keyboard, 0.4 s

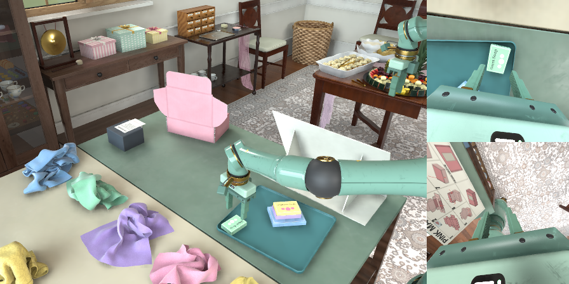R 644 499 1184, 1 100 1, 77 -1 64, 34. L 79 778 872, 0 100 0, -66 0 75, 55. Base. Camera 1625, 0 52 86, 100 -1 0

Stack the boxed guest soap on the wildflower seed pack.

L> d4 f35 w2
